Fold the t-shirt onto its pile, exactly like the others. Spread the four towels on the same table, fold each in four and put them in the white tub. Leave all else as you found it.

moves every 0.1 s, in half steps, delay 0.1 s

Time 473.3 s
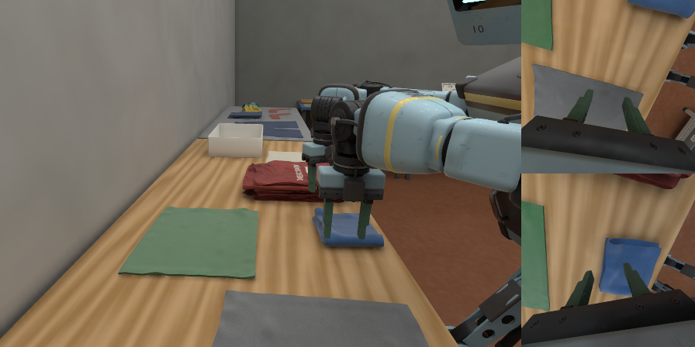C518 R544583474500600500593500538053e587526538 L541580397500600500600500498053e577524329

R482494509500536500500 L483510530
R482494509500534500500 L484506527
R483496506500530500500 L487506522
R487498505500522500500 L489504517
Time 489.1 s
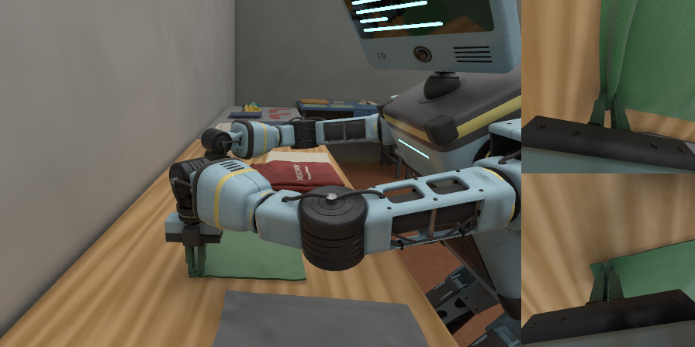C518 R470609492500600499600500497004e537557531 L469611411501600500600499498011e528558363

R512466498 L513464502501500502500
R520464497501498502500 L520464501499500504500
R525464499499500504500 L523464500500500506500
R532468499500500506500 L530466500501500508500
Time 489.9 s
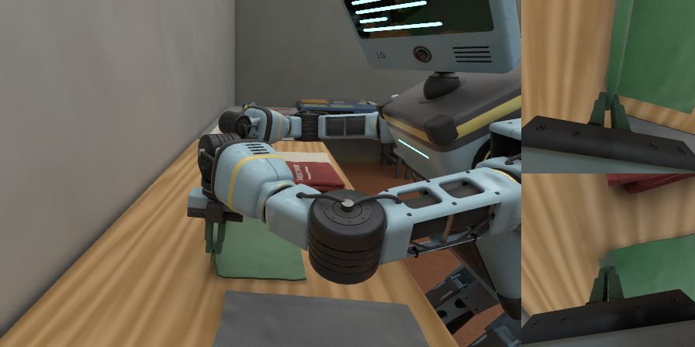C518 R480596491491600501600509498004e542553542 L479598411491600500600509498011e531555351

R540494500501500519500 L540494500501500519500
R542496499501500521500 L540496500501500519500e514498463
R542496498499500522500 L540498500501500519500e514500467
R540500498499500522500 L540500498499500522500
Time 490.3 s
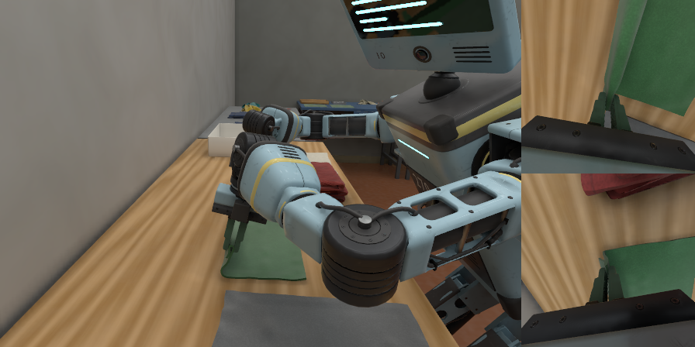C518 R489595491476597501597524498004e548554551 L488596411476597501597524498011e534556342

R540506500499500522500 L540506498499500522500
R540510500500500523500 L538510499500500523500
R540512500502500523500 L539512501500500523500
R538512499501500521500 L539514501501500521500
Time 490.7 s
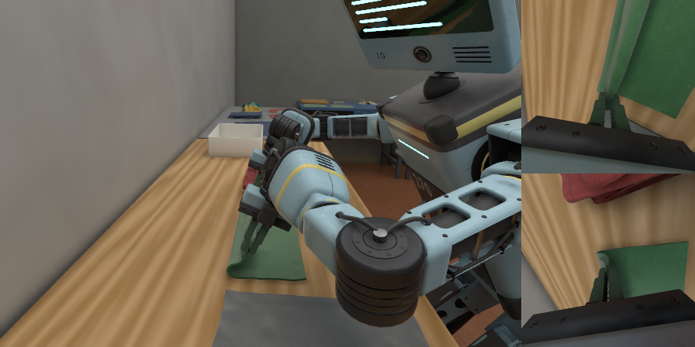C518 R499596491460592501592540498004e555556558 L497597411459591501591541498011e537559336

R536514500501500519500 L536516500500500517500
R536520500500500517500 L535520498499500515500
R536524500499500515500 L533522498498500513500
R532524499500500513500 L530526500500500511500
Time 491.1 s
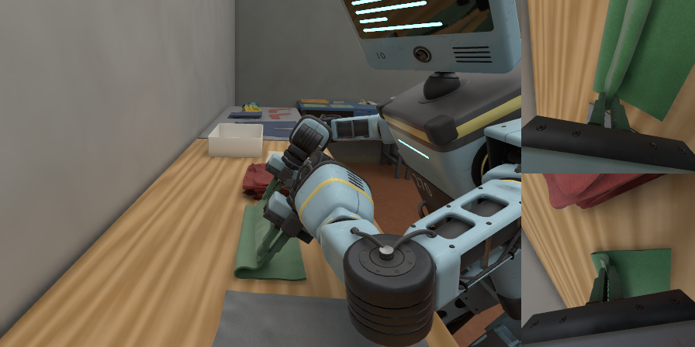C518 R507599491447585502585553498004e561559563 L505600411446584501584554499011e540563333

R525522499500500511500 L525524499500500511500
R519520499501500508500 L519520499501500508500
R515516501500500506500 L513516502500500506500
hold
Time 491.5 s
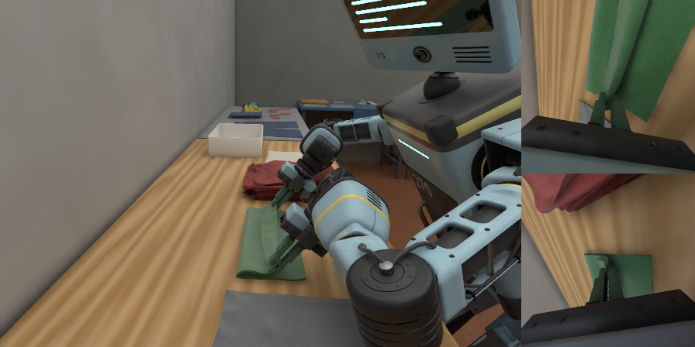C518 R513604490440580502580560498004e564563564 L511605411440580501580560499011e542567333

R503502501501500502500 L503502501
R500502500
hold
hold
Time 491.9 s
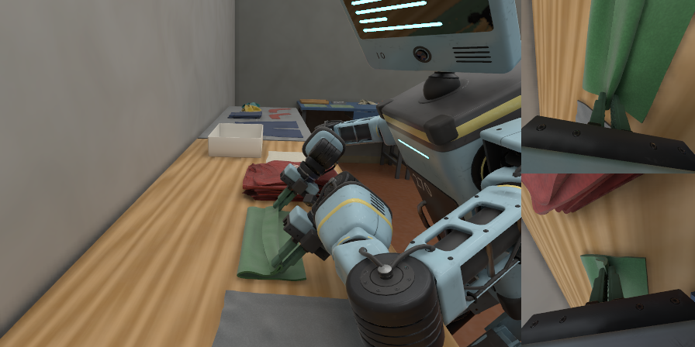C518 R514605491439579502579561498004e565564565 L512606411439579501579561499010e542568333

R489492500500500500540 L491492499500500500540
R479484501500500500540 L480486499500500500540
R477482500500500500540 L478484499500500500540
R478482499500500500537 L481486501500500500531
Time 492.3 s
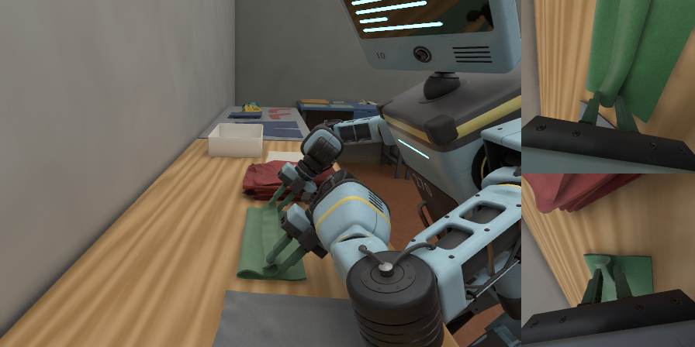C518 R512604491439579502579561498028e564563564 L510605411439579501579561499034e541567333

R483486500 L485490501
R489492500 L491492499
L496496499e497490499
hold
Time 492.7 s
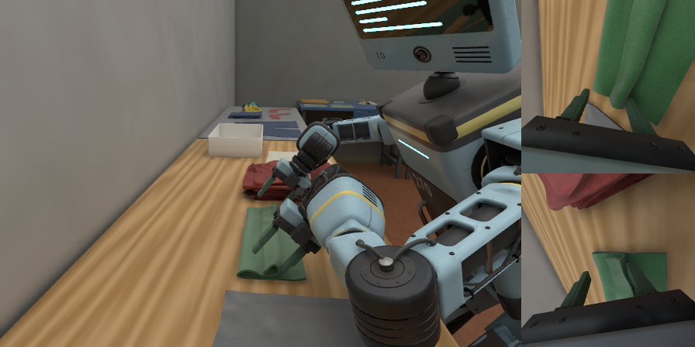C518 R508601491439579502579561498065e563561564 L507602411439579501579561499065e541566333

hold
hold
hold
R499502498500500494500 L501502504500500494500
R500504494499500485500e486488492 L501502508501500485500
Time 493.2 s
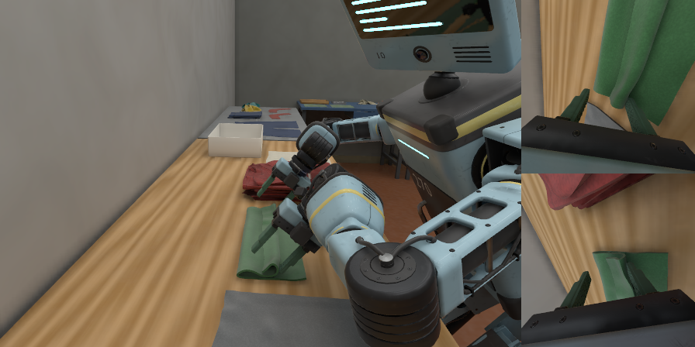C518 R508601491439579502579561498065e563561564 L506602411439579501579561499065e541565333

R500504489500500477500 L498504511500500477500
R502506487501500472500 L498506513498500471500
R500508483499500468500 L502504516499500468500
R500508483498500467500 L502504518500500466500
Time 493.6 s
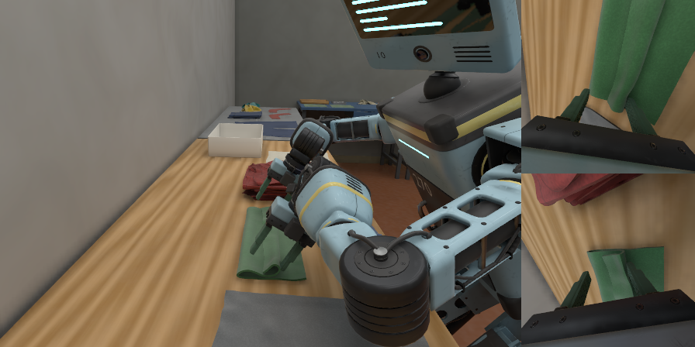C518 R508602488452588502588548498065e559559561 L506603413452588501588548498065e539564336

R501508480498500467500 L501508521500500466500
R500508477498500465500 L499508522500500466500
R500510477500500464500 L501508521500500466500
R503510480500500466500 L503508520500500466500
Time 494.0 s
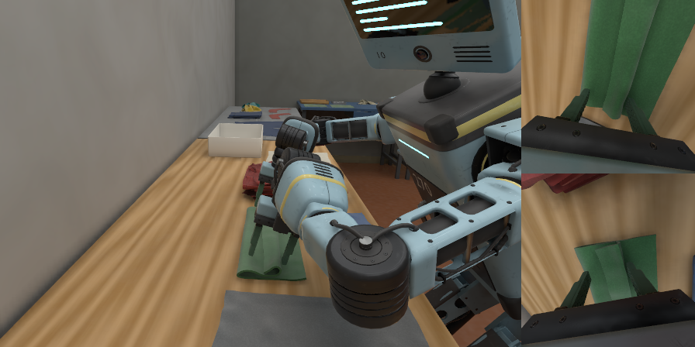C518 R508604484477597500597523498065e552559554 L507605418477597500597523498065e535563343

R506508483499500468500 L505510519499500468500
R506506487499500473500 L505508515499500473500
R505506492499500479500 L505508509501500478500
R504506494499500485500 L503506503501500485500
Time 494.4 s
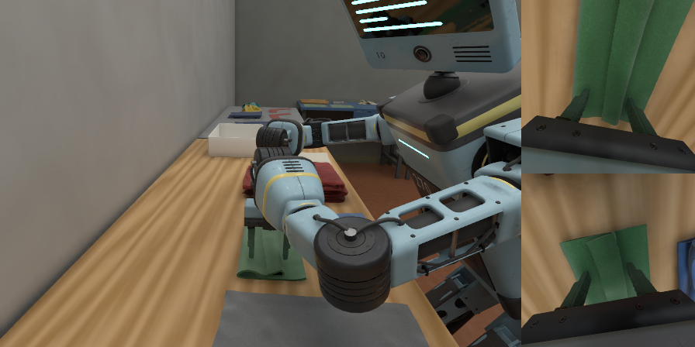C518 R509605480502600500600498498065e546560547 L508607422502600500600498498065e533564350

L503502501
hold
R500500500500500500500 L501500502500500500500
hold
